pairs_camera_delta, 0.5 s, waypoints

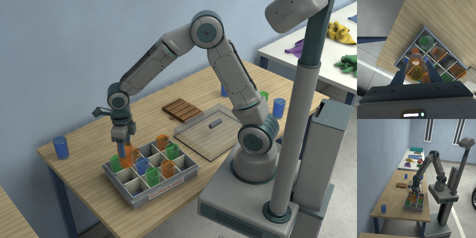R -191 105 1356, 1 80 60, 15 -59 79, 55. Base. Camera 1076, -1 -81 -59

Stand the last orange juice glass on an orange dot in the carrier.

position x=-3 y=+20 z=+9 rotation rx=-0.1 ry=-0.1 rz=+0.1 grip=-8
